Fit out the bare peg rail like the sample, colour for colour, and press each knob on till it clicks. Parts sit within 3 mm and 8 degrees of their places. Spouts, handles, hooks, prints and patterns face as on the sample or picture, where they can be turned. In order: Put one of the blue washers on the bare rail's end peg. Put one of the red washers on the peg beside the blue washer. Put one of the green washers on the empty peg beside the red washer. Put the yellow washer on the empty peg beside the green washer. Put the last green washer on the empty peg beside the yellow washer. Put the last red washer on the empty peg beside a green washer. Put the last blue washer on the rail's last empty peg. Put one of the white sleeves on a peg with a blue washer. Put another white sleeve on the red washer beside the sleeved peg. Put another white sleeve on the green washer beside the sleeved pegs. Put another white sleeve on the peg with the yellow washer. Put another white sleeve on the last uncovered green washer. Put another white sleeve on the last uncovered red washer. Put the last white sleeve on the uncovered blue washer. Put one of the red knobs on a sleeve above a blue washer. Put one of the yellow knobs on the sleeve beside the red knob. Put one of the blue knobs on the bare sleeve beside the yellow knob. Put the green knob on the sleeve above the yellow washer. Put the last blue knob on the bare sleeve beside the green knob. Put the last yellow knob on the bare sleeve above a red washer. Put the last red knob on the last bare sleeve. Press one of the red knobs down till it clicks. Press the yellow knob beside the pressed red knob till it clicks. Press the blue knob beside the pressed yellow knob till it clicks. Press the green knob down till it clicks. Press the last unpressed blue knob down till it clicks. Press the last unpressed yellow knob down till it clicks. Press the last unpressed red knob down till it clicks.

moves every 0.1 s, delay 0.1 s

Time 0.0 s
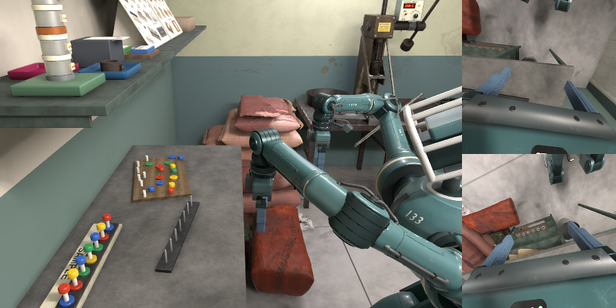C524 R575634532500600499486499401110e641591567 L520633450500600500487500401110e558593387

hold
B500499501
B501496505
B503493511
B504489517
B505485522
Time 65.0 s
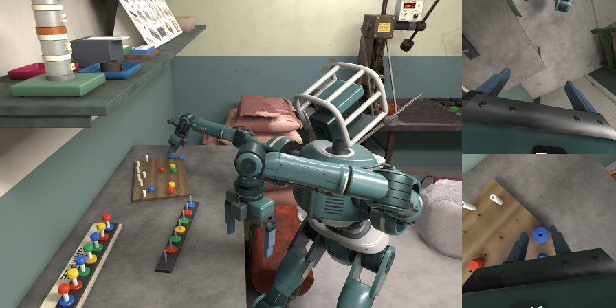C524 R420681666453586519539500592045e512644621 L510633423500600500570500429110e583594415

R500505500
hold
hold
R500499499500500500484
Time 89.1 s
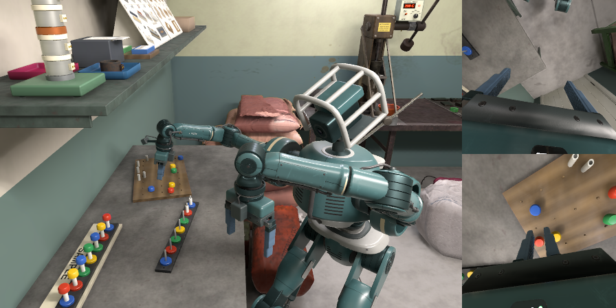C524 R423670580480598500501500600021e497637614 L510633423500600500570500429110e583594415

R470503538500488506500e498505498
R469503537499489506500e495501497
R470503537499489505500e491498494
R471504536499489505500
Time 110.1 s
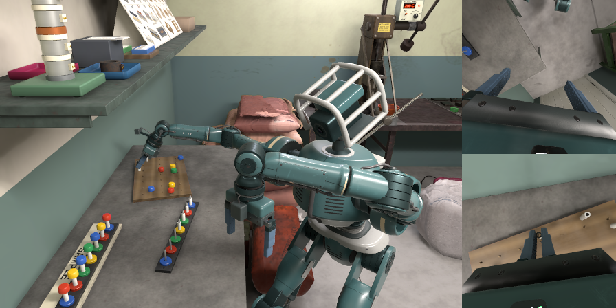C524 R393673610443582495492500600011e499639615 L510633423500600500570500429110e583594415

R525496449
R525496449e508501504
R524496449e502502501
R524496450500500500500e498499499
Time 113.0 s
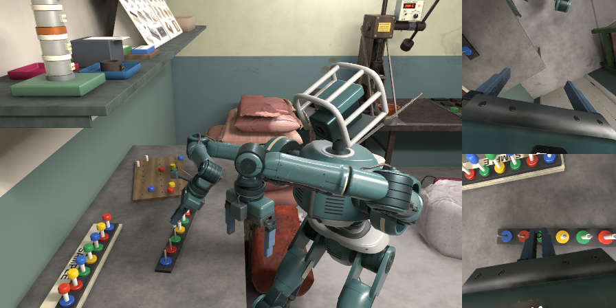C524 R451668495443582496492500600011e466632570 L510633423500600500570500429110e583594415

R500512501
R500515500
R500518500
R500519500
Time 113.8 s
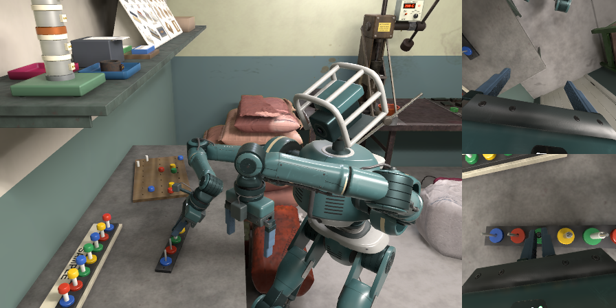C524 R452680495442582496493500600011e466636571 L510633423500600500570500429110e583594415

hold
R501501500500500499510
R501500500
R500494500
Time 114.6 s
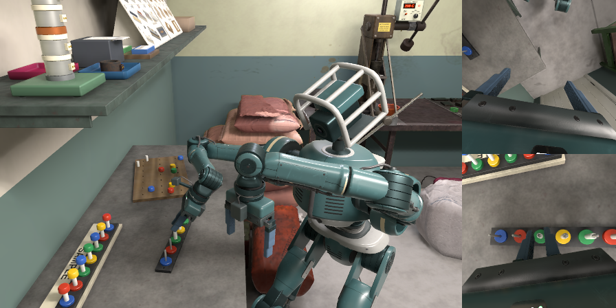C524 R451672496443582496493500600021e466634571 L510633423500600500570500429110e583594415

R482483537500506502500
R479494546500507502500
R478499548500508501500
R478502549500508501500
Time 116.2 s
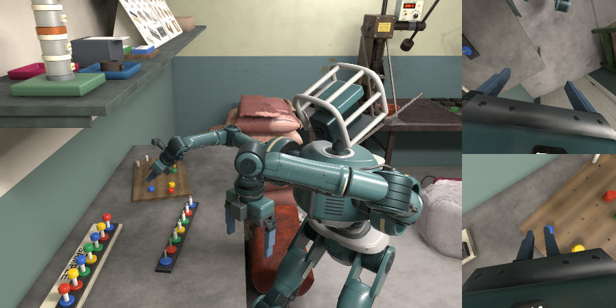C524 R414669574440576524537500593021e498637614 L510633423500600500570500429110e583595415

R478502547501508502500e505502503
R478502548501508502500e502500501
R478502548501508502500
R478501548501508502500
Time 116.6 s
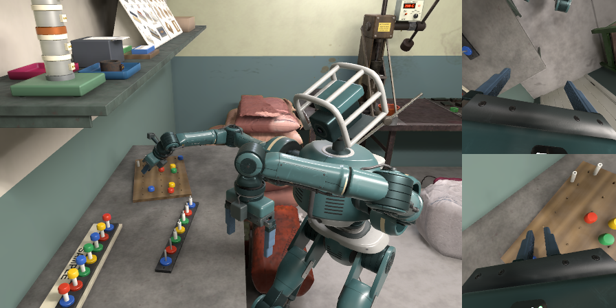C524 R404669595442575532548500588021e500638616 L510633423500600500570500429110e583594415

R479502547501508501500
R478502547501508501500
R478501547501507502500
R478501547501507502500
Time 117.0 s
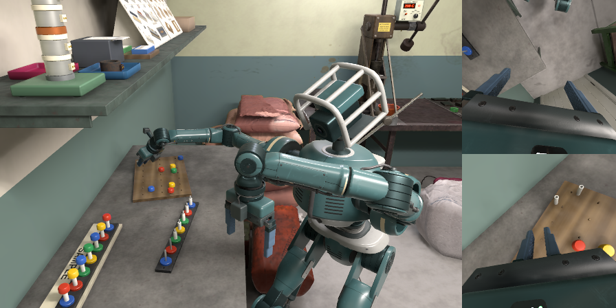C524 R395670616445573539558500582021e498637614 L510633423500600500570500429110e583594415

R478501546501508502500
R479502543501508502500
R482503538502506501500
R488506524501504501500
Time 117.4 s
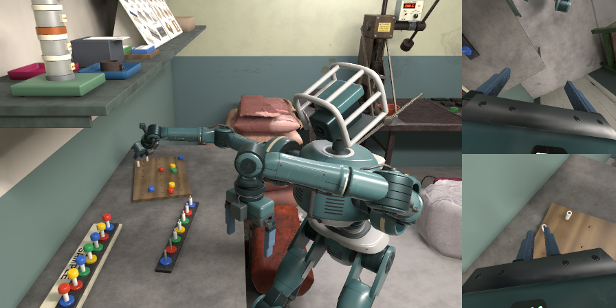C524 R386671636448572546567500574021e490636609 L510633423500600500570500429110e583594415

R493509510
R497507502
R499503500501500500500
hold
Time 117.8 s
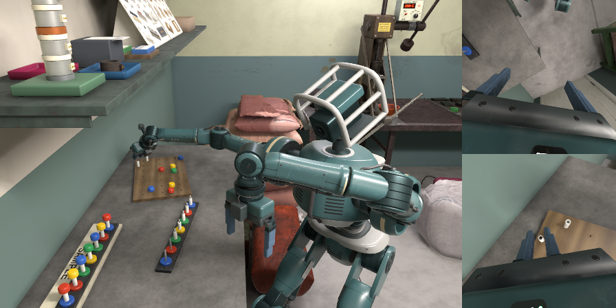C524 R383674640449571548569500573021e486636605 L510633423500600500570500429110e583594415

hold
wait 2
R499503499
R499507499
R499513500
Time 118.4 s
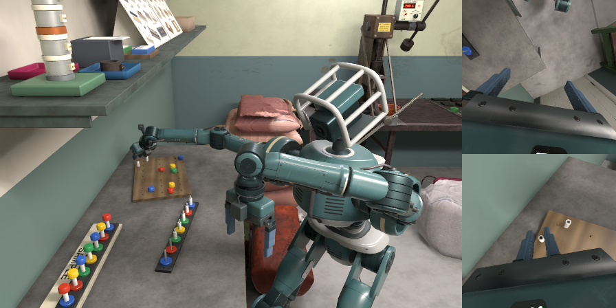C524 R383674640449571549569500573021e486636604 L510633423500600500570500429110e583594415

R500516500
R500514500
R500509500
hold
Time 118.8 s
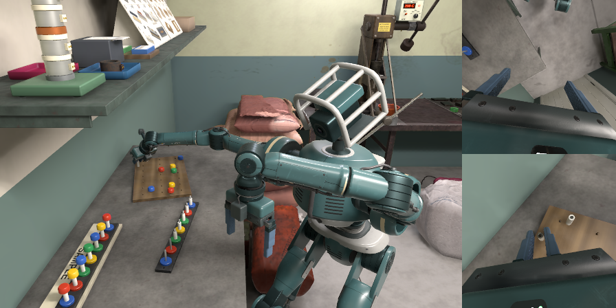C524 R383680640449571549569500573021e485636604 L510633423500600500570500429110e583594415

hold
R500500500500500500487
hold
hold
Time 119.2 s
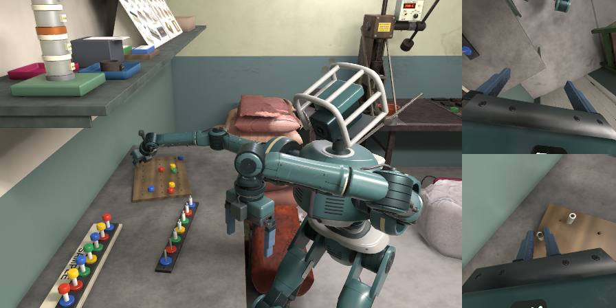C524 R383681640449571549569500573021e485636604 L510633423500600500570500429110e583594415

hold
R500499500
R501493499
R502488496
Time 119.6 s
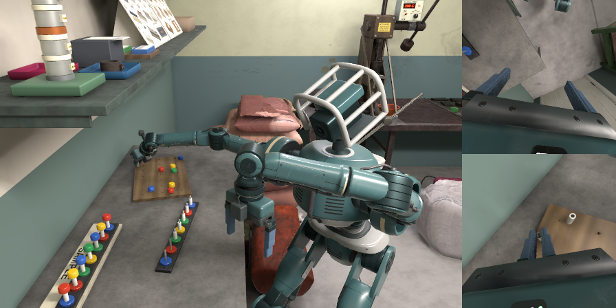C524 R383681640449571549569500573011e485636604 L510633423500600500570500429110e583594415

R507485483499498500500
R512485469500495500500e519502517
R517488460500494500500e522504518 Le501498501
R519493454500493500500
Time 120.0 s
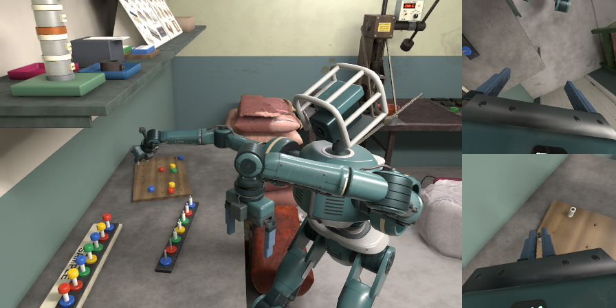C524 R387675631446571546565500576011e490636608 L511634423500600500570500429110e583595415

R519496450500492500500
R520498450500492500500
R520497449500493500500
R521497449499493500500
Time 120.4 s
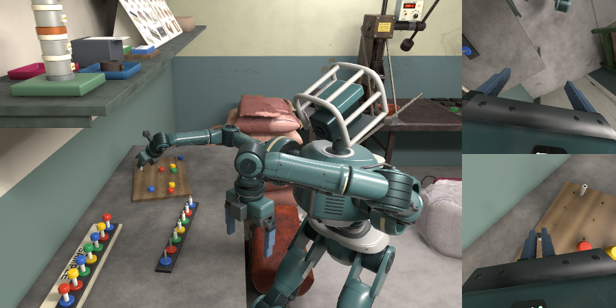C524 R396672610441570540556500583011e497637614 L510633423500600500570500429110e583594415

R520498450499492500500e504503501
R520498450500492499500
R520497449500492499500
R520497448500492500500
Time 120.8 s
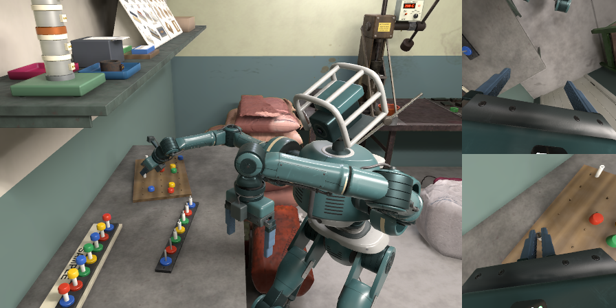C524 R405671588437571533547500589011e499637615 L510633423500600500570500429110e583594415

R520497450499493500500
R520497450499493499500
R520497450500492500500
R520497450500492500500
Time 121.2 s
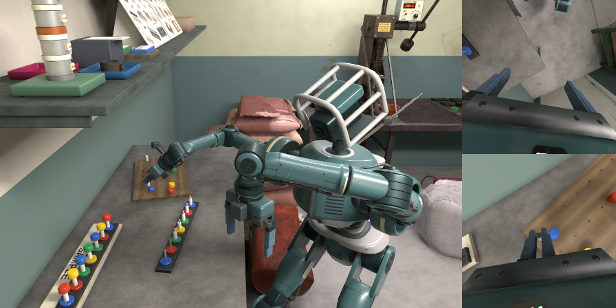C524 R414669567434571526536500593011e496636613 L510633423500600500570500429110e583594415

R520497450500493500500
R520496449500493500500
R520496450500492500500
R520497450499492499500
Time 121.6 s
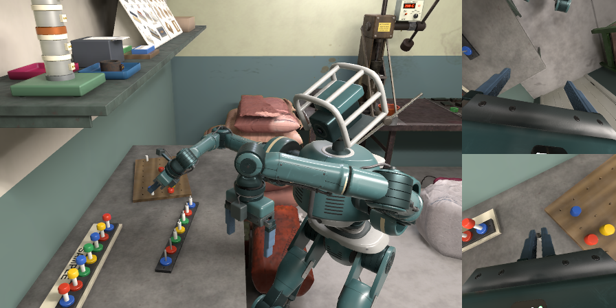C524 R423668545431570518526500597011e488636606 L510633423500600500570500429110e583594415

R520497449499492499500
R520496449500492500500e475496468
R520496450500493500500e476494465 Le500497499
R521497450500493500500e477494462
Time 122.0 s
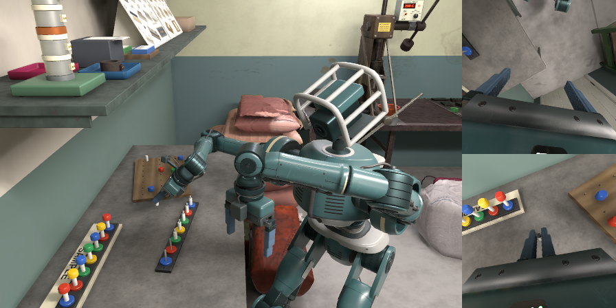C524 R430667526430571511516500599011e477635594 L510633423500600500570500429110e583593415

R521497450500492500500e479496459
R520496449500492500500e481495458
R520496450500492500500
R520496450500492500500
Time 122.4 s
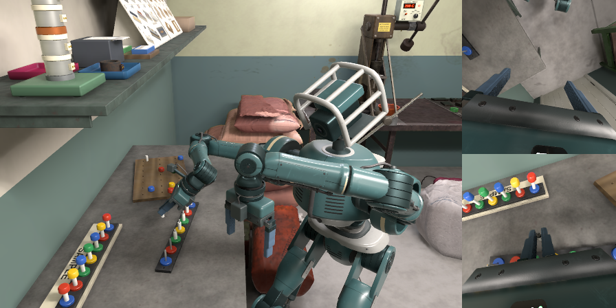C524 R441665502429571502503500600011e468633577 L510633423500600500570500429110e583593415

R519497453499493500500
R517499459499494500500
R512504473500496500500
R506509487500498500500
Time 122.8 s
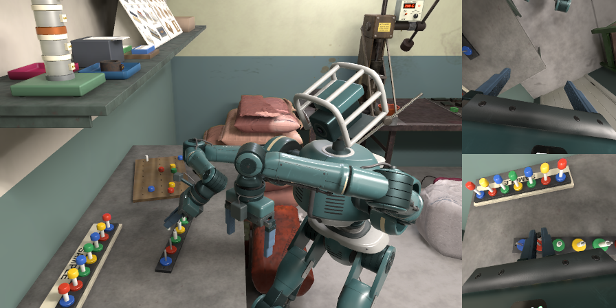C524 R448664485429571496494500600011e464632558 L510633423500600500570500429110e583594415

R502508496
R500503499
R500500500500499500500
hold
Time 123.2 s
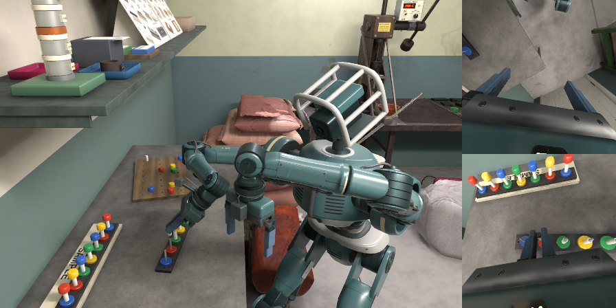C524 R449667481430571495493500600011e463633555 L510633423500600500570500429110e583594415

hold
R499502500
R499505500
R500507501
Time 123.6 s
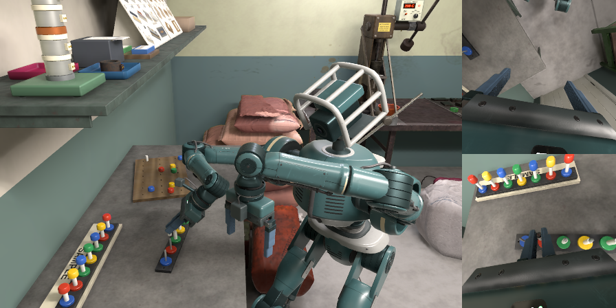C524 R449667481430571494492500600011e463633555 L510633423500600500570500429110e583594415

R500507501e501499499
R500508500
R500508500
R500511500
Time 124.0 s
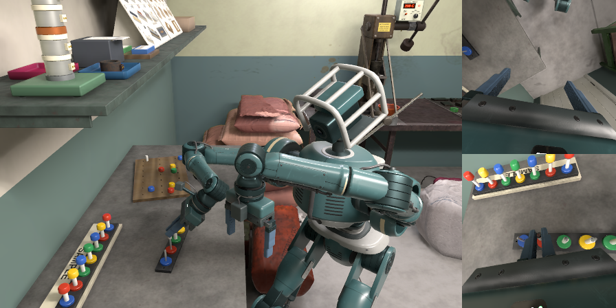C524 R449670481430571494492500600011e463633555 L510633423500600500570500429110e583594415

R500516500
R500518500
R500517500
R500513500
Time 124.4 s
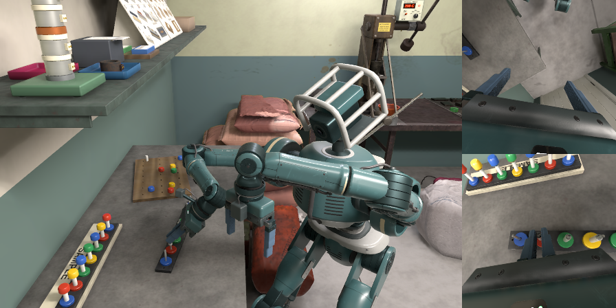C524 R449677482430571494492500600011e463636555 L510633423500600500570500429110e583594415

R500509500
hold
hold
hold
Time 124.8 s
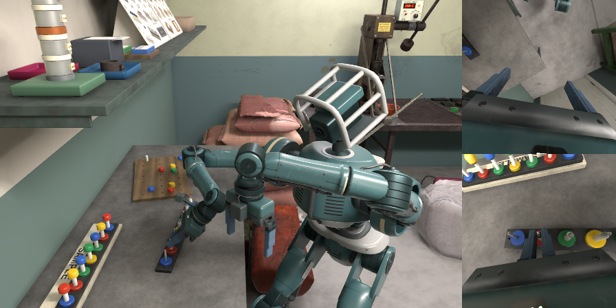C524 R449680482430571494492500600011e463638555 L510633423500600500570500429110e583594415

R500500499500500500510
R500499500
R500494500
R500486501
R499474503500501500500
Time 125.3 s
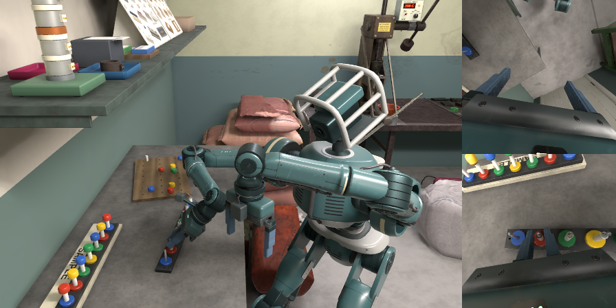C524 R449679481430571494492500600021e463637555 L510633423500600500570500429110e583594415

R497466509
R492472524500503500500
R487484539500506500500e506492536
R484494548500507500500
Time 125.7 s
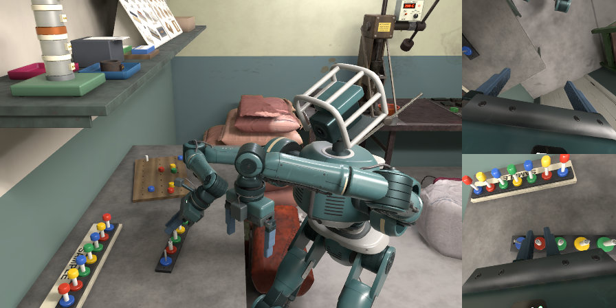C524 R448667486429571496494500600021e464633560 L511633423500600500570500429110e583594415

R484499550500507500500
R483502551500507500500
R483502551501507500500
R483502551501507500500
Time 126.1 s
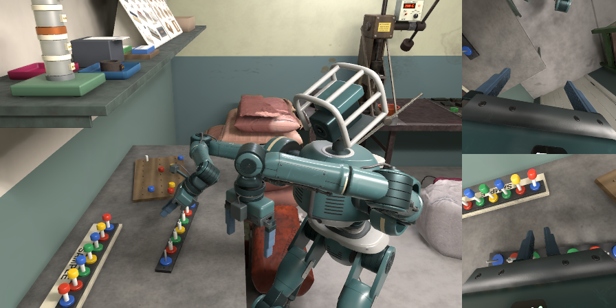C524 R441666507429571503504501600021e469633580 L510634423500600500570500429110e583594415

R483502551500507500500
R483502551500507500500
R484502551500507500500
R484502551500508500500
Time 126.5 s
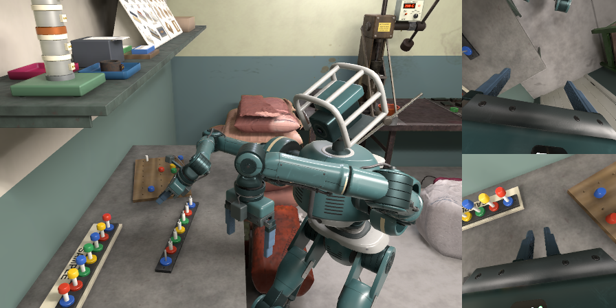C524 R433667529430571510514500599021e480635598 L510633423500600500570500429110e583594415

R483502552500508500500
R483502551501507500500
R484502551501507500500e527504521 Le500499500
R484501551500507500500e525505518
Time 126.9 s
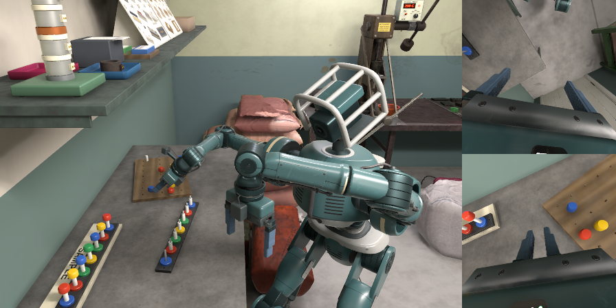C524 R427668549431571517524500597021e492636610 L510633423500600500570500429110e583594415

R483502551500507500500e523503515
R484502550500507500500e520502512
R484502551500507500500e517501509
R484502551500507500500e514502507
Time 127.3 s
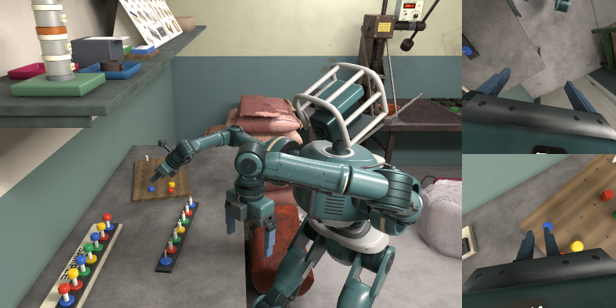C524 R418668573434571525535500594021e502637617 L510633423500600500570500429110e583594415

R484502550500507500500e512502506
R484502550500507500500e508501504
R484501551501507500500e505501502
R484501551501507500500
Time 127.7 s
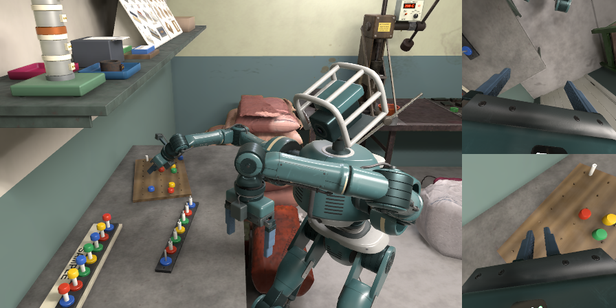C524 R411669595437571531545500589021e507638620 L510633423500600500570500429110e583594415

R484502549500507500500
R484502550500507500500
R483501550500507501500
R483501550500507501500e490501495
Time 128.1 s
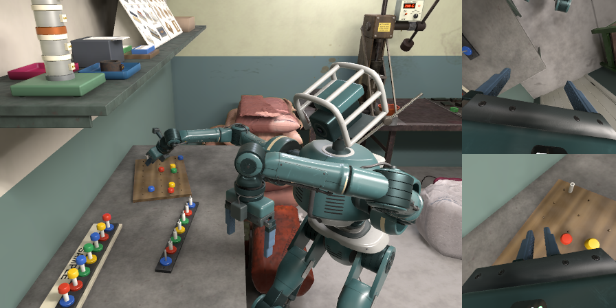C524 R404670617441571538554500584021e507638619 L510633423500600500570500429110e583593415

R484502550500507500500e487502493
R484502549501507500500e481502490
R484501548501507500500
R484501546500506500500
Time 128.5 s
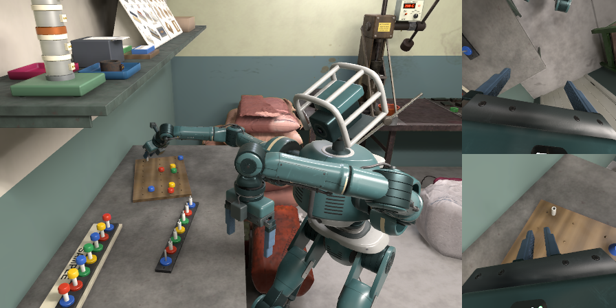C524 R397671639445571544563500578021e501638616 L510633423500600500570500429110e583594415

R486503540500505500500
R491507526500504500500
R495509512
R498506503
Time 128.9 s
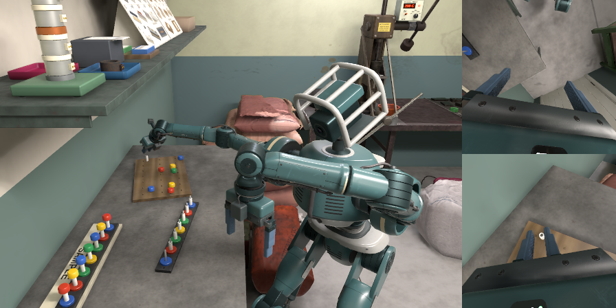C524 R391673656449571548569500573021e491637609 L510633423500600500570500429110e583594415

R499502500501500501500
hold
R500500500500500500500
hold
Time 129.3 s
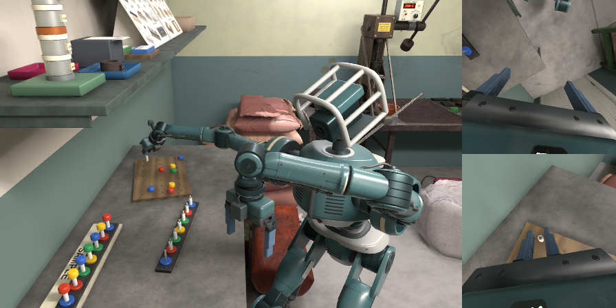C524 R391674657449570549569500572021e491637609 L510633423500600500570500429110e583594415

R499500499
hold
R500501500
R500503500
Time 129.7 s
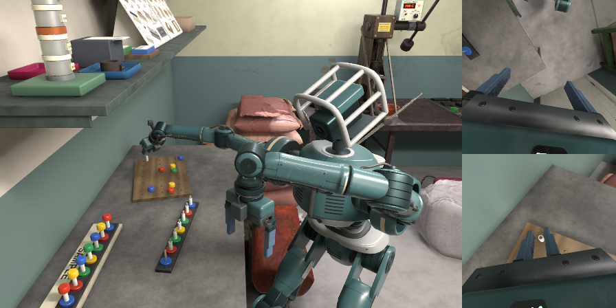C524 R390674657449571549569500573021e491637609 L510633423500600500570500429110e583594415

R499507500
R499511500
R499514500
R500512500
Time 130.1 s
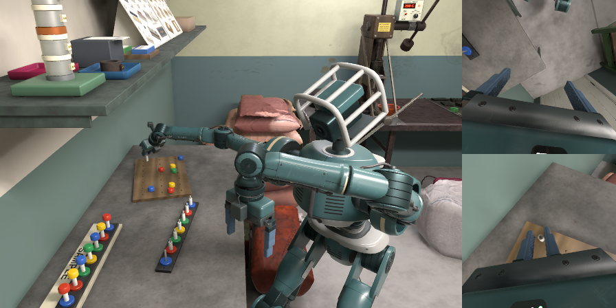C524 R390677657449571549569500573021e490637608 L510633423500600500570500429110e583594415

R500509500
hold
hold
hold
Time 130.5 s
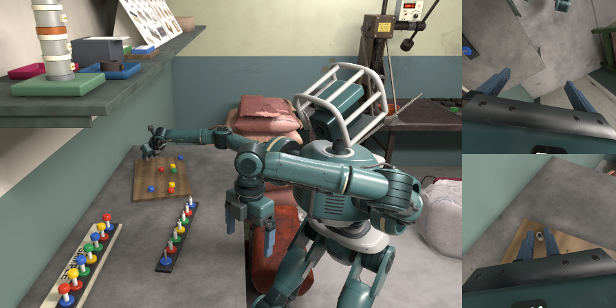C524 R390681657449571549569500572021e490637608 L510633423500600500570500429110e583594415

R500500499500500500487
hold
hold
hold
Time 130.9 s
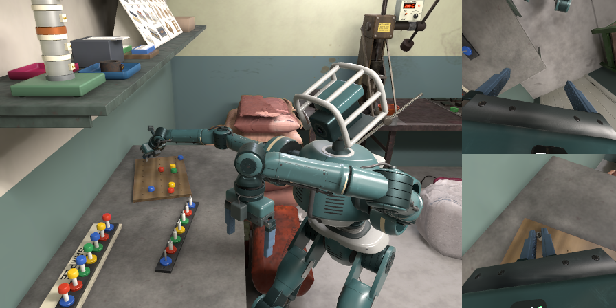C524 R390681656449571549569500572012e490637608 L510633423500600500570500429110e583594415

R500497500
R500491499
R503486490500499500500
R507484475500497500500
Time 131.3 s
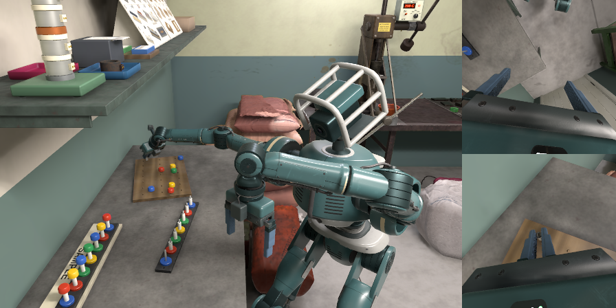C524 R390679656449571549569500572011e490637608 L510633423500600500570500429110e583594415

R511486462500495500500
R513492454500494500500e524503515
R515496449500493500500e521506513
R515498447500493500500
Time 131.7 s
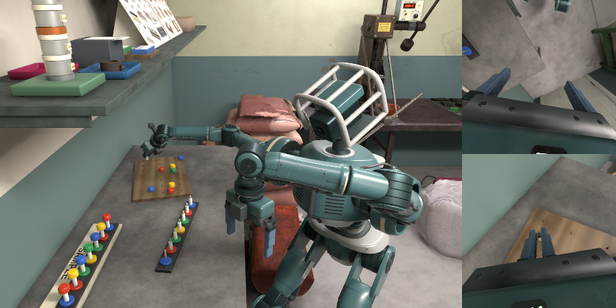C524 R394674642446571545564500577011e499637615 L510633423500600500570500429110e583594415

R515498447500493500500
R515498447500494500500
R515498447500494500500
R515498447499493499500
